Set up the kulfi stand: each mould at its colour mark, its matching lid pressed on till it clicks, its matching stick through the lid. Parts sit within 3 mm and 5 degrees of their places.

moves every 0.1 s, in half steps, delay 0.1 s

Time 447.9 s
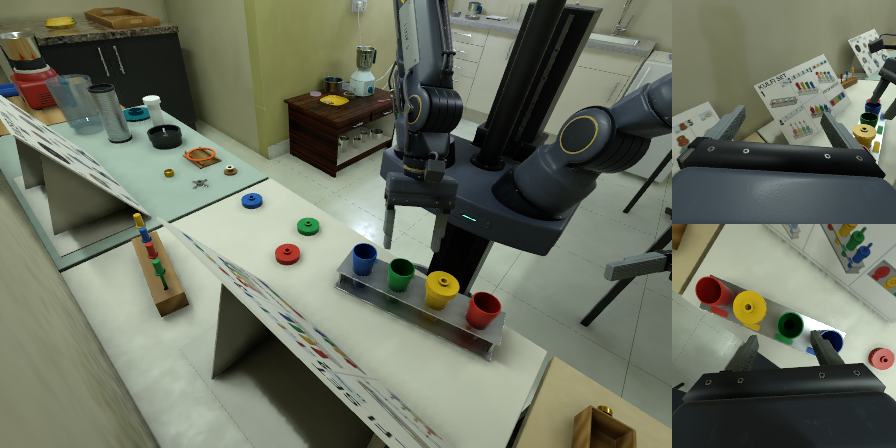C540 R536601358497594465400499508075e529486431 L588563300402507479483535592110e652491352

R425522577503532500500
R428524574502530499500
R427528575502532499500
R424530572503532500500
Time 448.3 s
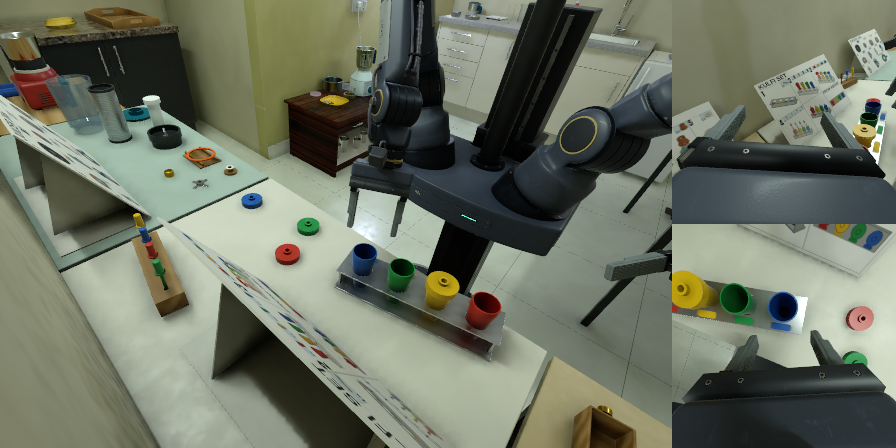C540 R520606374490594468405500531075e528485437 L588563300402507479483535592110e652491352

R426532571503530500500
R426532571502528499500
R425532569502526499500
R428530567502522499500
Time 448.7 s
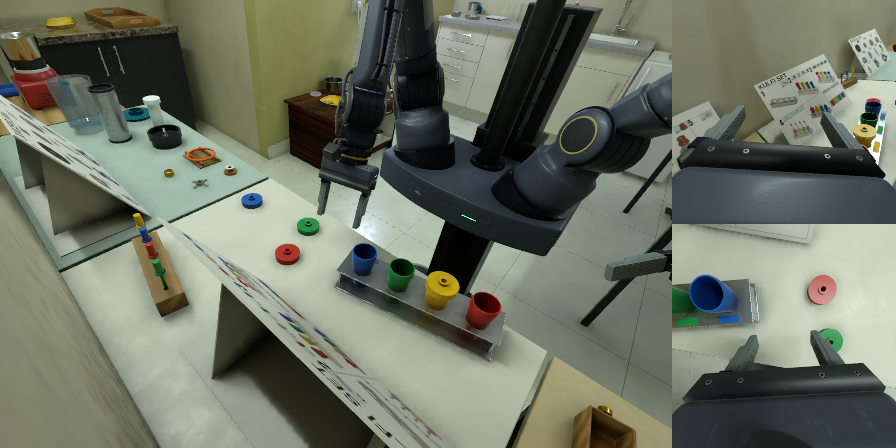C540 R503613389484595473414500551075e523487437 L588563300402507479483535592110e652491352

R436528561500518500500
R449522546501512502500
R469514528
R485506516500502500500
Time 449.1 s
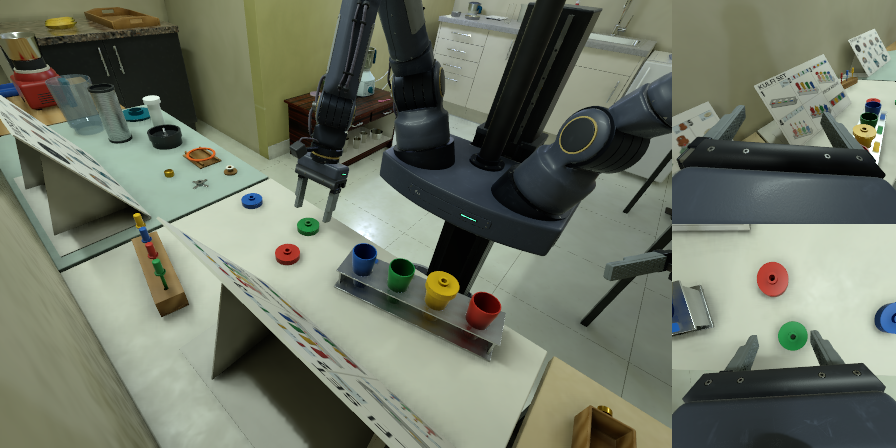C540 R491618399481595475420500560075e518489438 L588563300402507479483535592110e652491352

hold
hold
hold
hold
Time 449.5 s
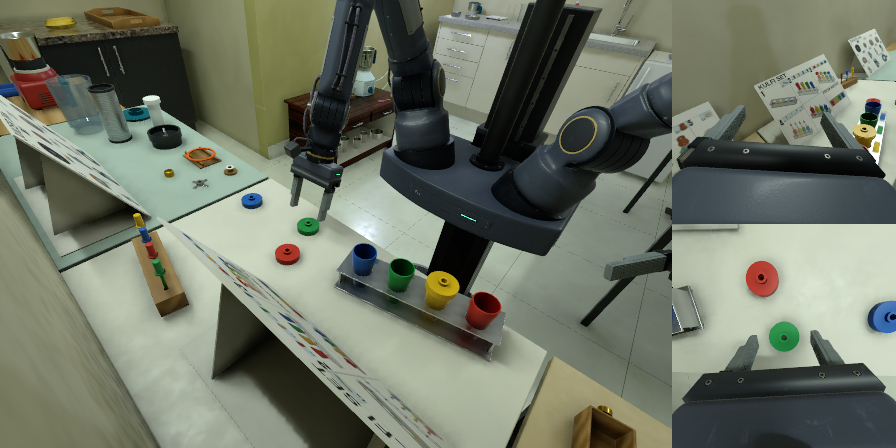C540 R489619401481595475421500561075e516490439 L588563300402507479483535592110e652491352

hold
hold
R500500500
hold
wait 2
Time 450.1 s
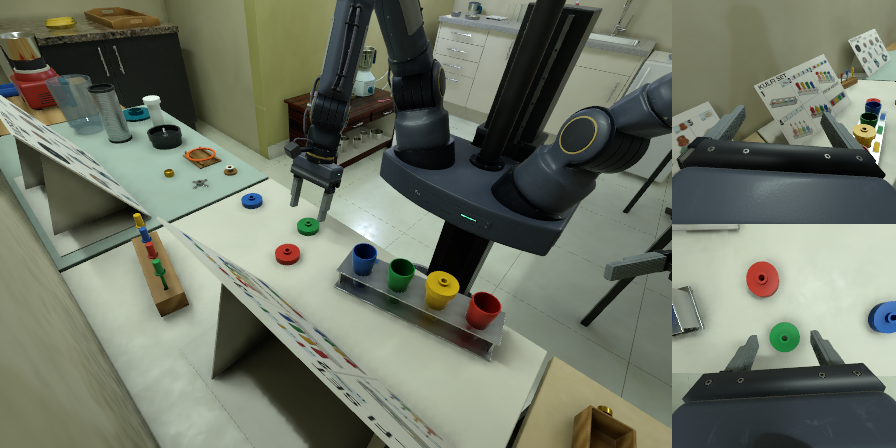C540 R489619401481595475421500561075e516490438 L588563300402507479483535592110e652491352

R502514503
R502528503
R502538503
R501540502500500500488
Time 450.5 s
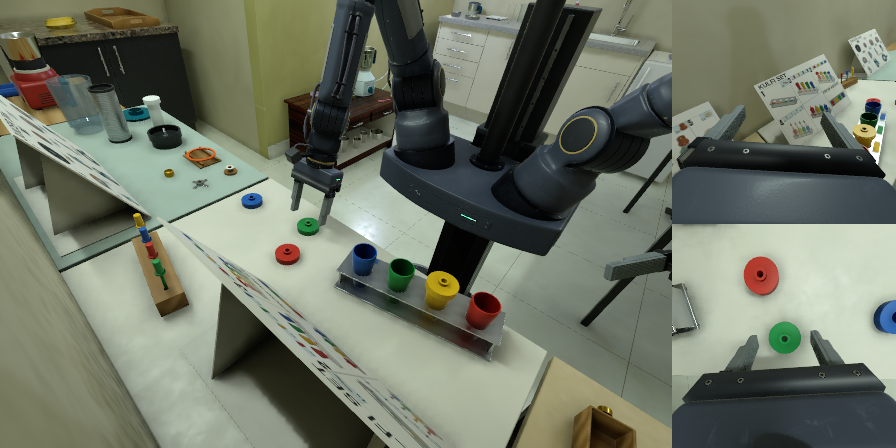C540 R490624401481595475421500561075e515493431 L588563300402507479483535592110e652491352

R501536502
R500524503
R500512503
hold
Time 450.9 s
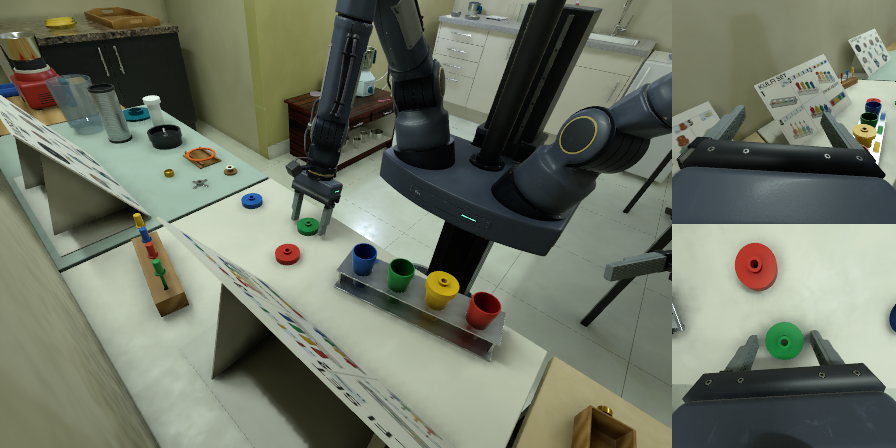C540 R490630401481595475421500561063e514498423 L588563300402507479483535592110e652491352

R501500502
R501500502500500500460
R501500502500500500460
R501498502500500500490
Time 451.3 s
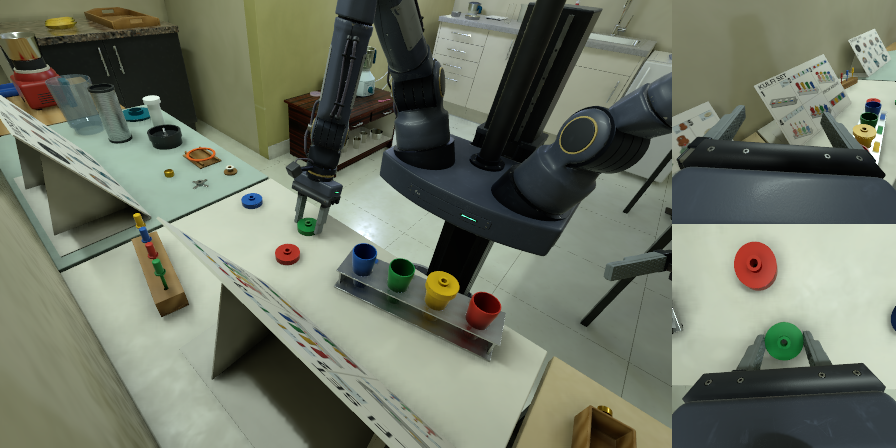C540 R490630401481595476421500561054e515498423 L588563300402507479483535592110e652491352

R500498503500500500490
R500500503500500500490
hold
hold
hold
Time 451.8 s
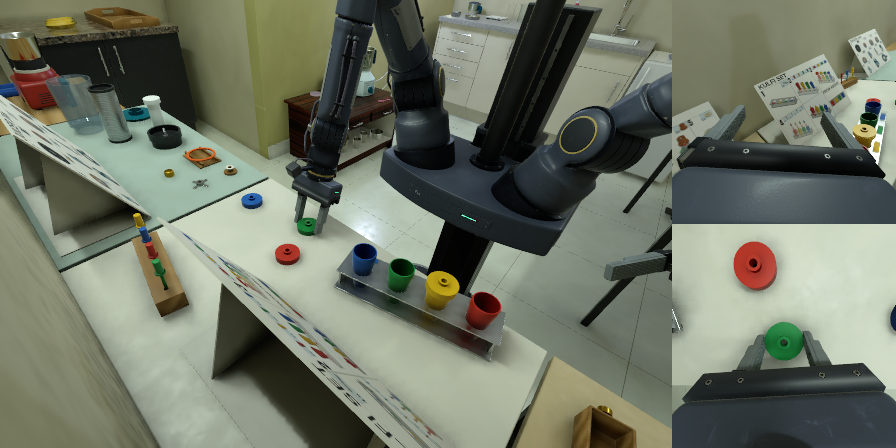C540 R490630401481595476421500561054e514498423 L588563300402507479483535592110e652491352

hold
R503478500
R506454495500498500500
R523438478500488500500
R541434459500476500500
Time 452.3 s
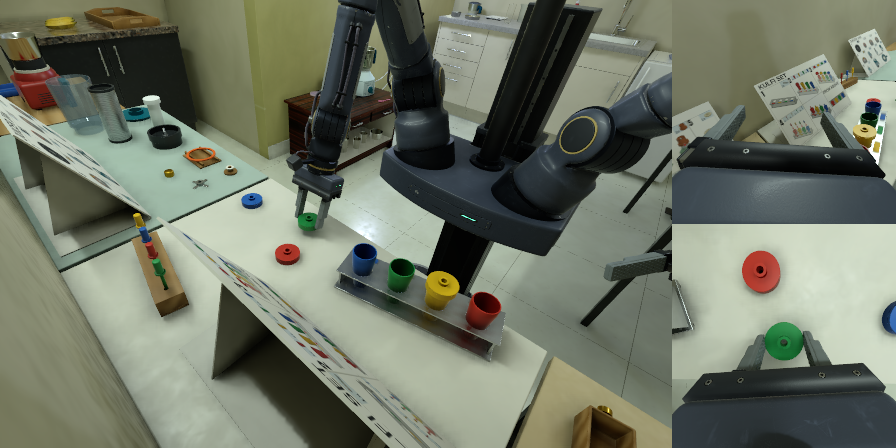C540 R492622399482595475418500558054e517492432 L588563300402507479483535592110e652491352

R552440446500468500500
R554446439500464500500
R555454441500464500500
R555460441499464498500e485500524
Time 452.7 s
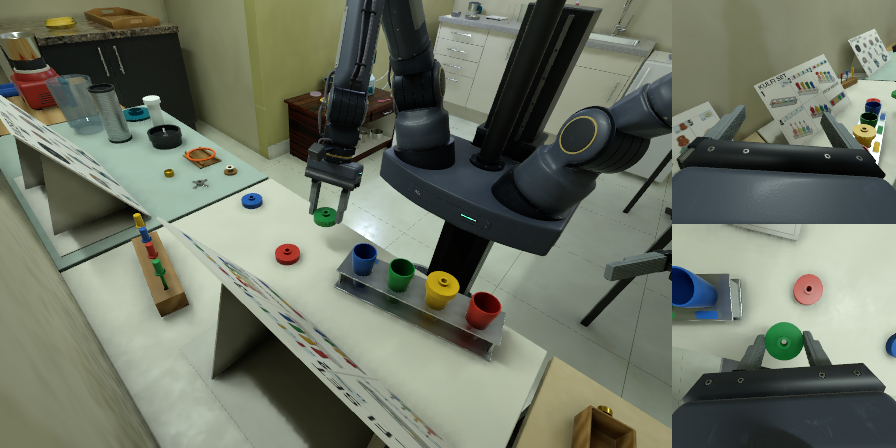C540 R503610386488595472407499536054e518487443 L588563300402507479483535592110e652491352

R555466443499464498500e481506512
R554468442499462498500
R557472439499462498500
R557474439500464500500
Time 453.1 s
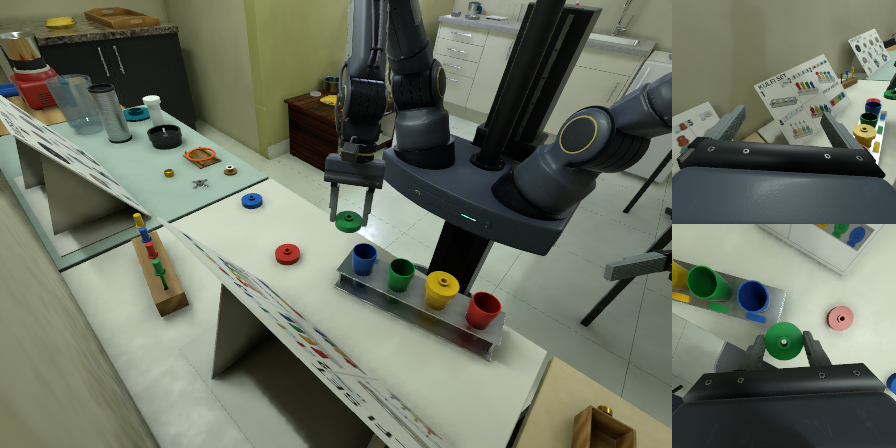C540 R514604375496595470401500512054e516488444 L588563300402507479483535592110e652491352

R562480436500464500500
R564484429499464498500
R565490426499466498500
R563494430500472500500
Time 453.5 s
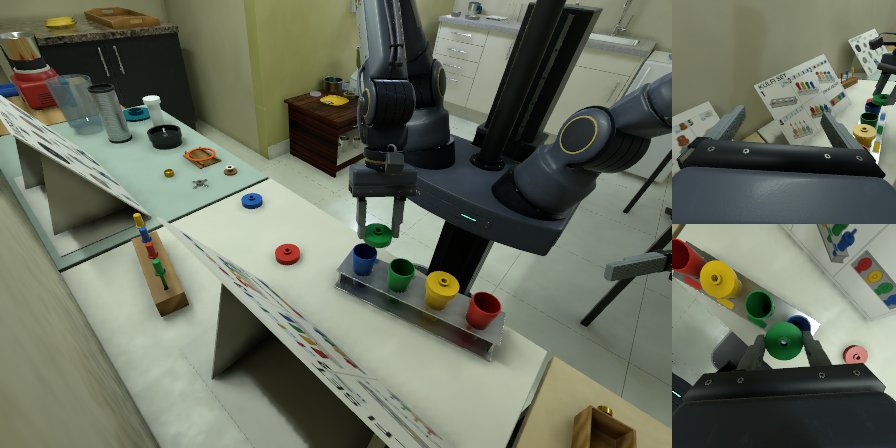C540 R529600358506595470402500482054e513493434 L588563300402507479483535592110e652491352

R551498444498482501500
R532500463497490500500
R515498484
R505498496
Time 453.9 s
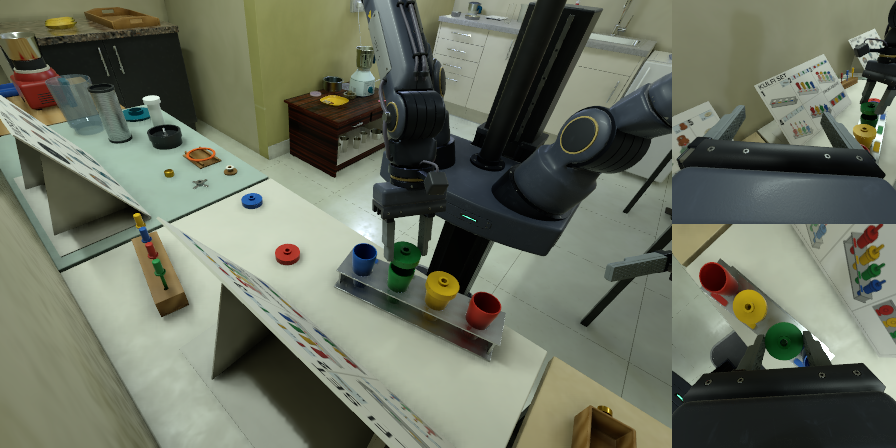C540 R537600349508595470404500473054e515496426 L588563300402507479483535592110e652491352

hold
hold
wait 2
R499498506
hold
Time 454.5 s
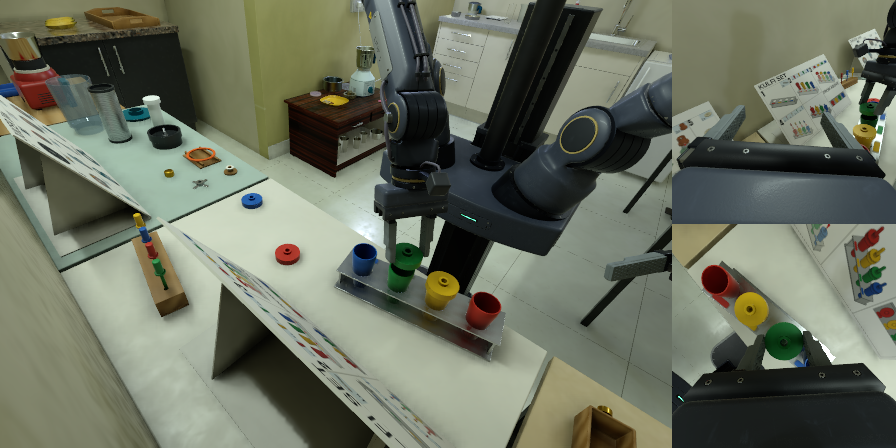C540 R537600349508595470404500473054e515496426 L588563300402507479483535592110e652491352

R498498504
hold
hold
hold
R500512500
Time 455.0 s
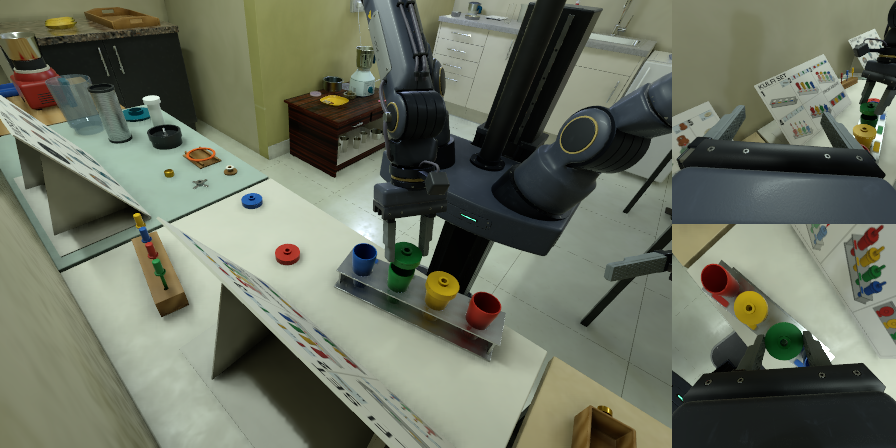C540 R537600349508595470404500473054e515496426 L588563300402507479483535592110e652491352

R500526500
R500530503
R500524503
R500522503
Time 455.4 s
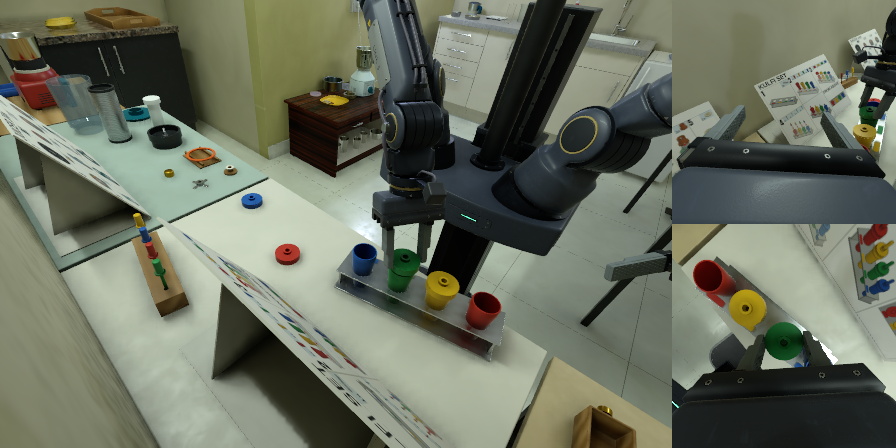C540 R537605349508595470404500473054e515498422 L588563300402507479483535592110e652491352

R500522503
R500520503
R501516504
R501516504
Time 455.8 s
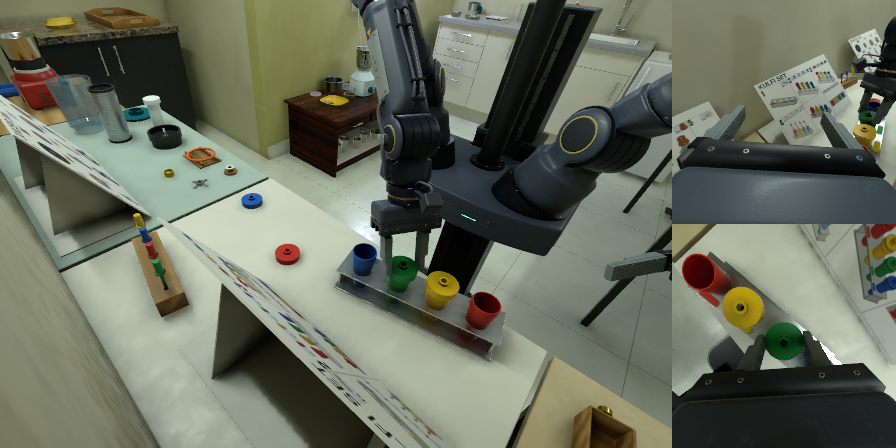C540 R537609349508595470404500473054e515499421 L588562300402507479483535592110e652491352

R500516503
hold
hold
R500508503503500500510
R500502503503500500513
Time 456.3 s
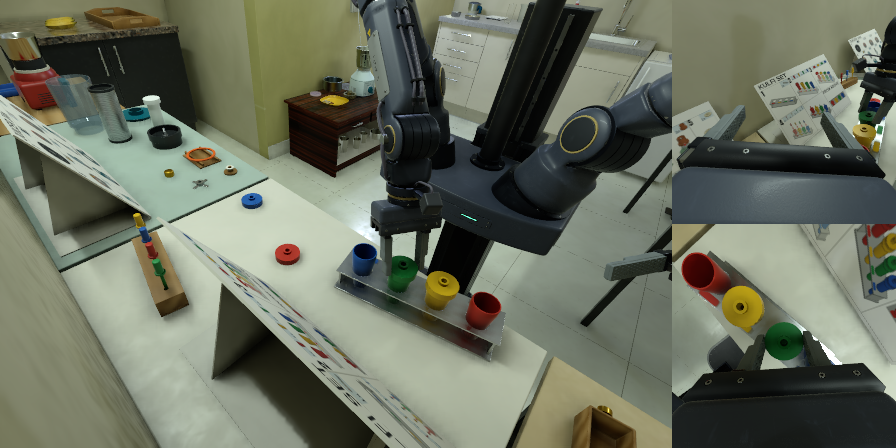C540 R537609349508595470404500473054e515499421 L588563300402507479483535592110e652491352

R501500504
hold
hold
R500494503
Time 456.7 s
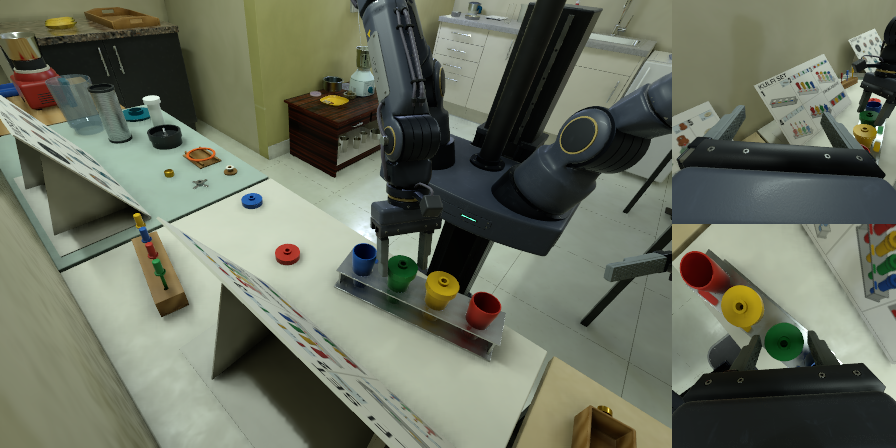C540 R537609349508595471404500473067e515499421 L588563300402507479483535592110e652491352

R498480504
R493464508499502498508
R475462526497510500500
R455470547498518501500
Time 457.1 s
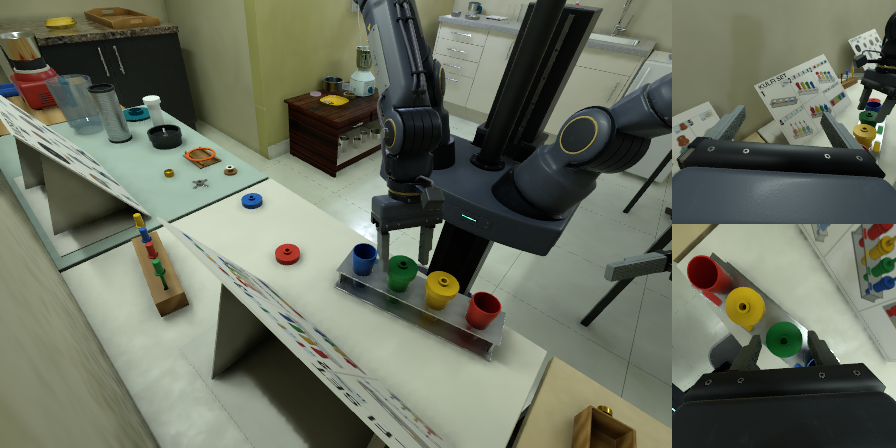C540 R536604350508595470403500474067e515496426 L588563300402507479483535592110e652491352

R438482564500526500500
R427494573500532500500
R424502572500534500500
R426508571500534500500
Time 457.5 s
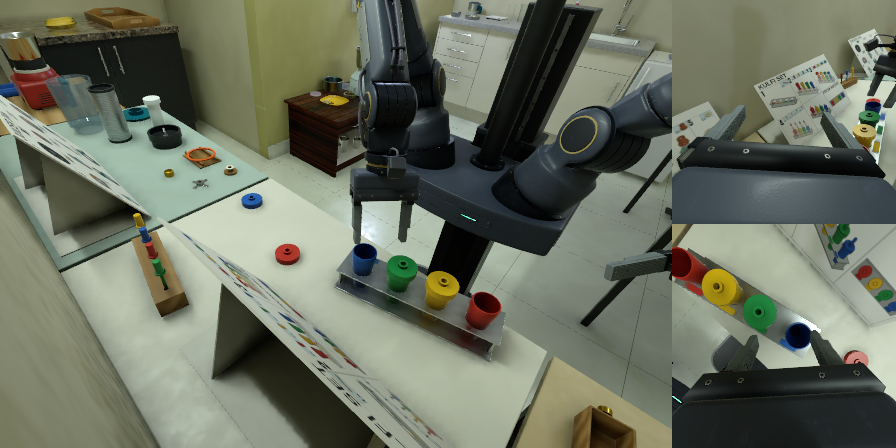C540 R522601363502595469400500494075e514490439 L588563300402507479483535592110e652491352

R429510566500534500500
R434512562500534500500
R433514561500536500500
R435514559501536502500
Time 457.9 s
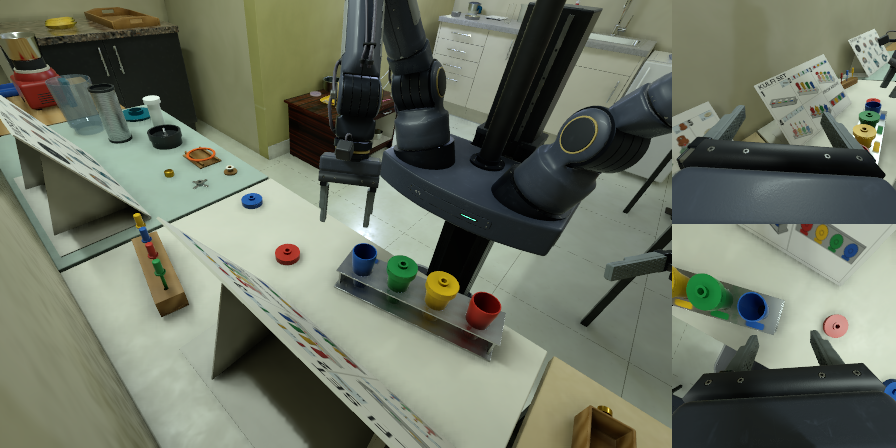C540 R508603375495595469401500517075e514489445 L588563300402507479483535592110e652491352

R435516559501536502500
R436516558498534501500
R435516559498534501500e492502516
R433516561500536500500
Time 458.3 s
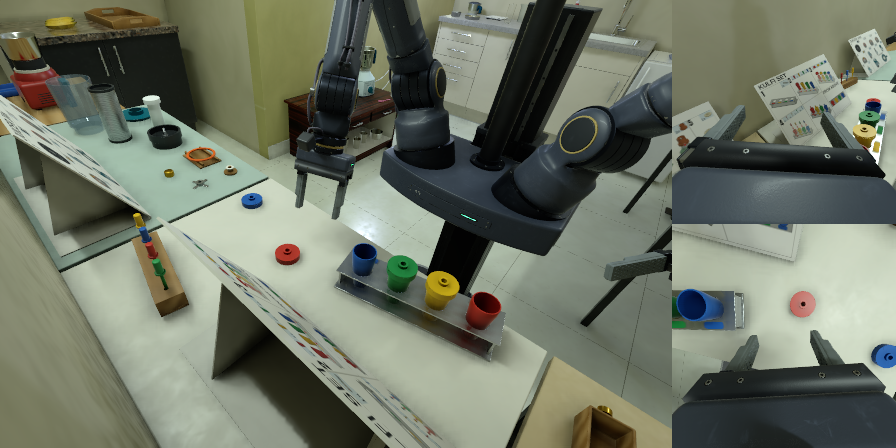C540 R494607387487595471409500542075e514488449 L588563300402507479483535592110e652491352

R433516561501536502500
R431516562501536502500
R431518565500534500500
R426520568498534501500
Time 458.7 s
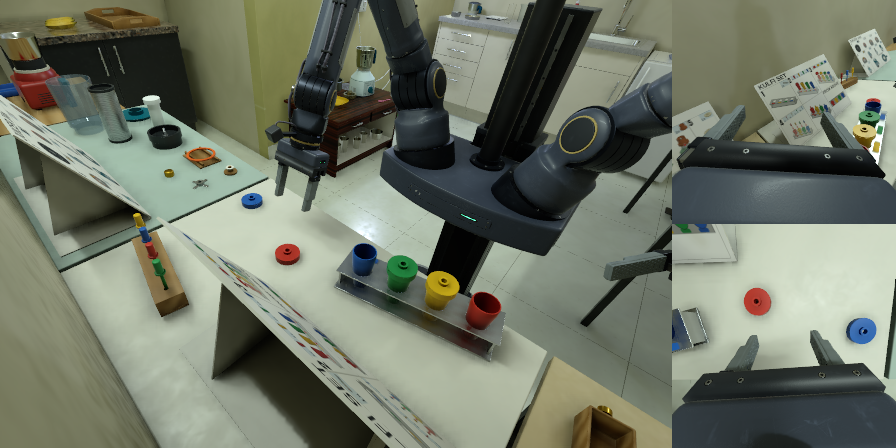C540 R477611401478595477426500567075e511490452 L588563300402507479483535592110e652491352

R421520572500534503500
R421520572501532502500
R425520569500528500500
R431518565500522500500
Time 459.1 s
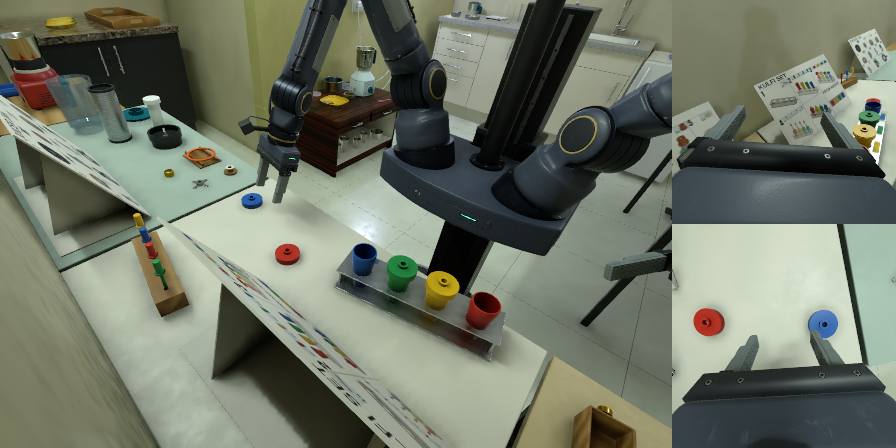C540 R460616416473595483444499583075e504494455 L588563300402507479483535592110e652491352

R448512547500512500500
R466508531
R485504516500502503500
hold
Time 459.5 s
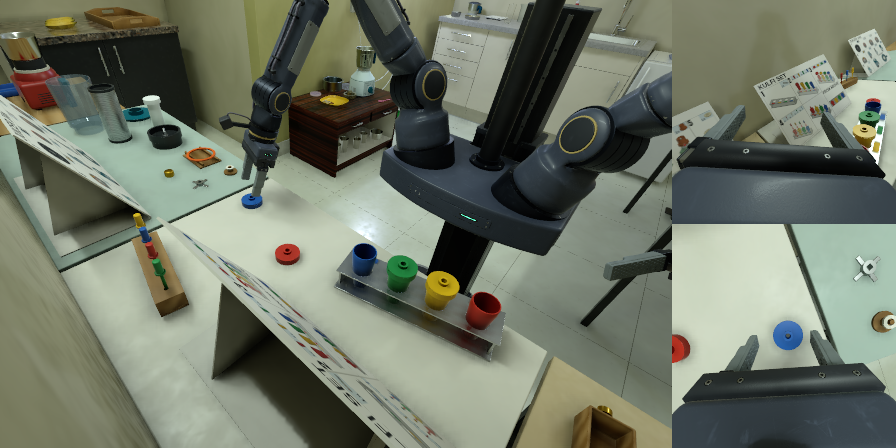C540 R450619425472595484451500587075e500497459 L588563300402507479483535592110e652491352

R501498502500500500500
hold
hold
hold
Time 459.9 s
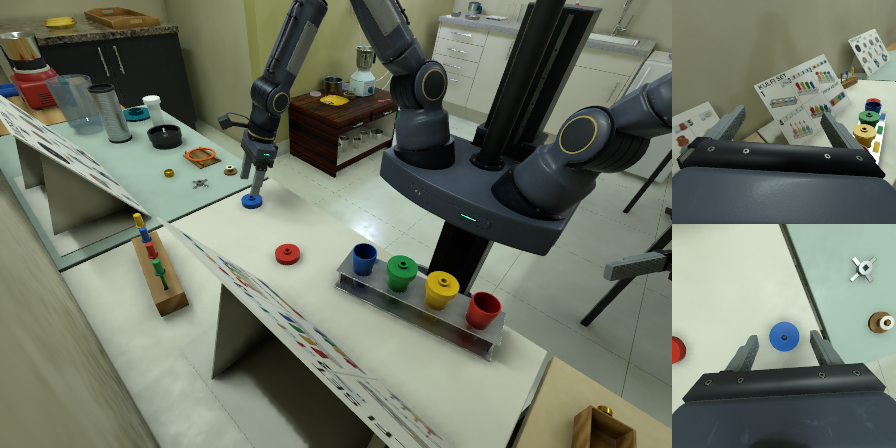C540 R450619425471595485451500587075e500497459 L588563300402507479483535592110e652491352

hold
R502498499
R503498498
hold
R501500502
hold
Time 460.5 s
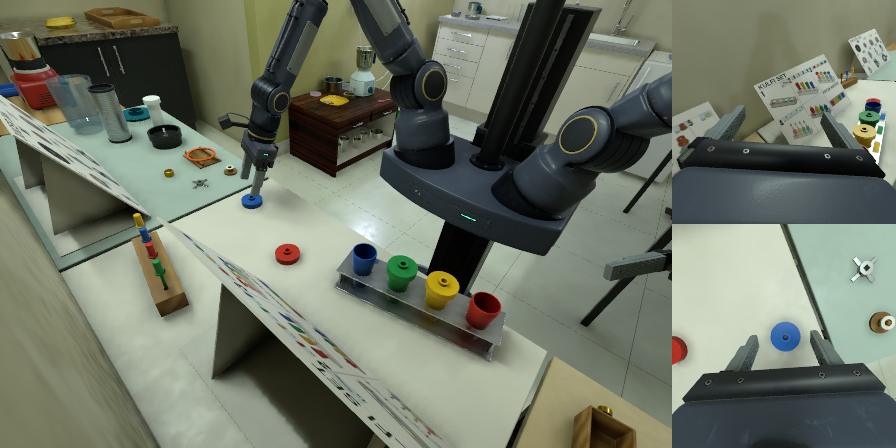C540 R450619425471595485452500587075e500497459 L588563300402507479483535592110e652491352

hold
R501514502
R500530503
R500542503
R500544503498500501489
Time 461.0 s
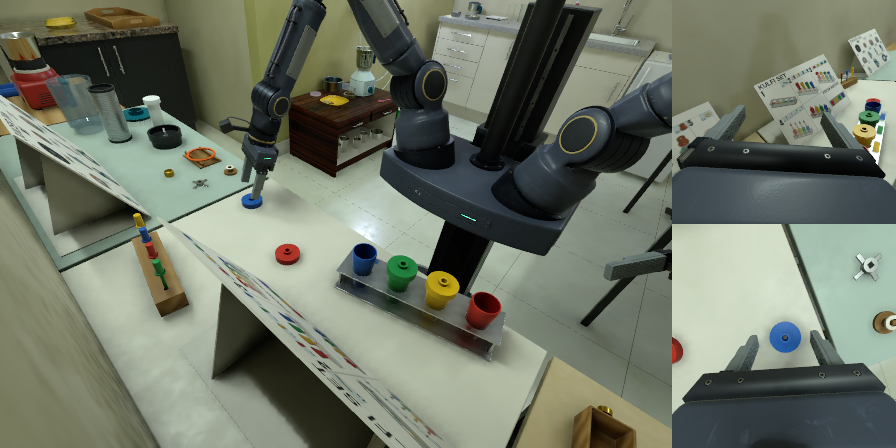C540 R450623425471595485451500587075e497500456 L588563300402507479483535592110e652491352

R501536502
R501524502500500500500
R501512502
hold
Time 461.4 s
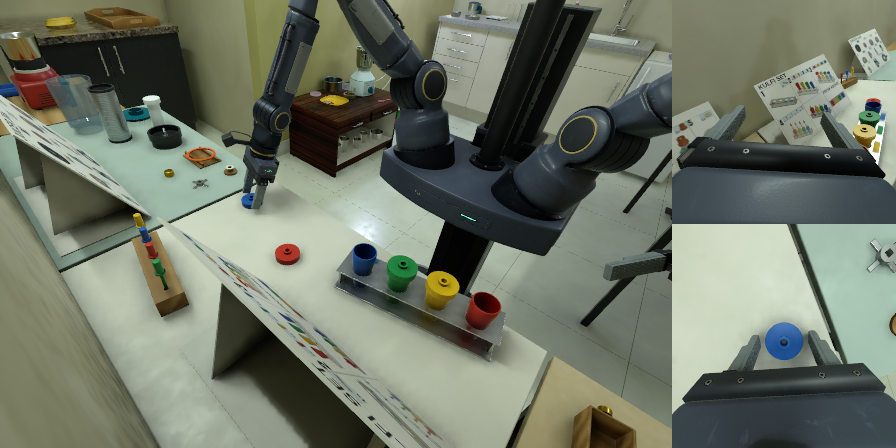C540 R450630425471594484451500587064e494503453 L588563300402507479483535592110e652491352

hold
R501498502500500500460
R501498502500500500460
R501498502500500500490
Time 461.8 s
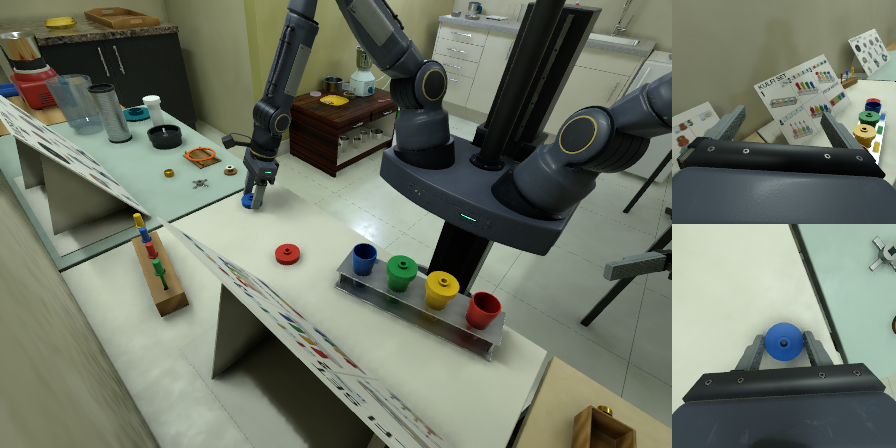C540 R450630425471595484451500587055e494504452 L588563300402507479483535592110e652491352

R501498502500500500490
R501500502500500500490
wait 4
R502478499
R508456494500498500500
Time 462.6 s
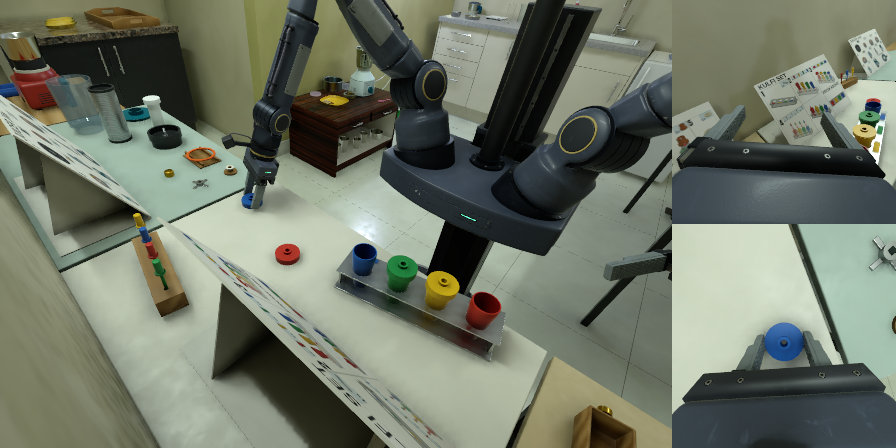C540 R450629425471595484451500587054e495503453 L587563300402507479483535592110e652491352

R526448475500488500500
R546452455500476500500
R559460443500468500500
R565466436500464500500
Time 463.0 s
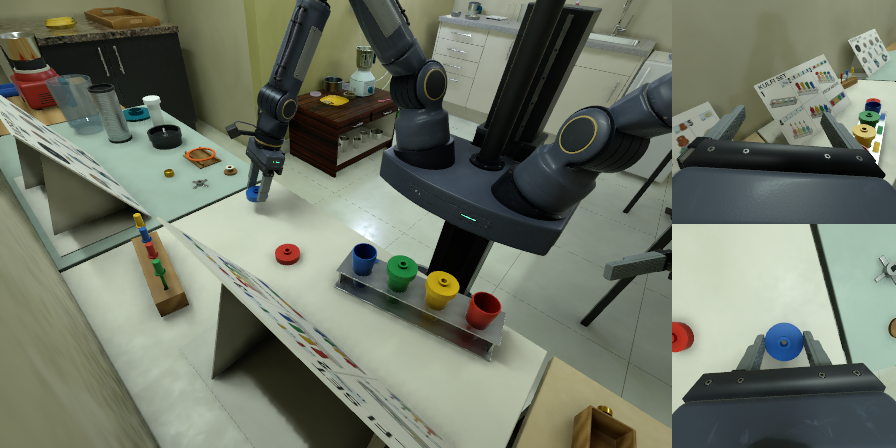C540 R459619417474595480439499579054e502495455 L588563300402507479483535592110e652491352

R564474439500464500500
R561478441499462498500
R559478445499462498500
R556480448500464500500e502498509
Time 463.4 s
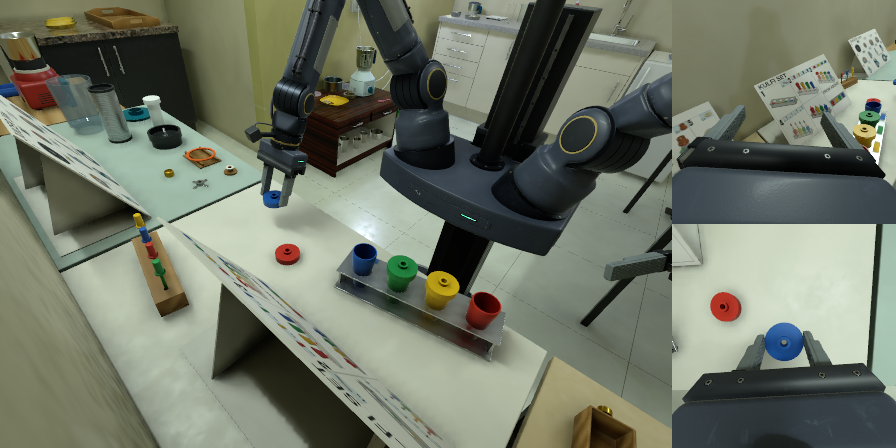C540 R472614404481595474419500559054e506493456 L588563300402507479483535592110e652491352

R556482445498464501500e501500504
R556482448497464500500e499500498
R557482447499462498500e498502497
R556482448500462500500e495504494
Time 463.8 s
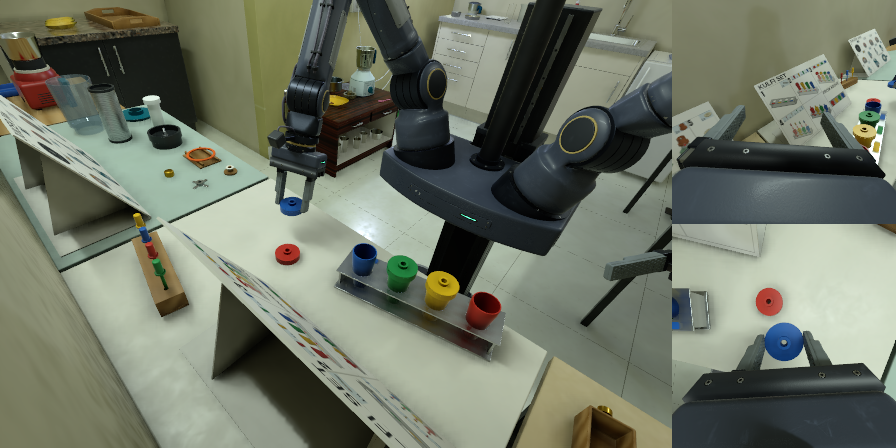C540 R484610392488594469406500535054e506492456 L588563300402507479483535592110e652491352

R557482447500462500500
R559482448500464500500
R560482447500464500500
R562480443499464498500
